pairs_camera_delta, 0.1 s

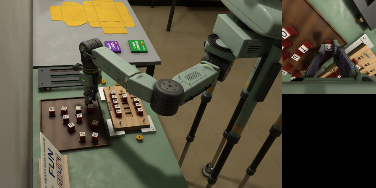R -221 16 1250, -14 76 63, 51 -49 70, 20. Base. Camera 879, 14 -76 -63

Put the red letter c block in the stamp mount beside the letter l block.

position x=+0 y=-3 z=-2 rotation rx=+0.0 ry=-0.2 rz=-0.2 grip=-8 | base forward=+0 left=+0 turn_left=+0.0
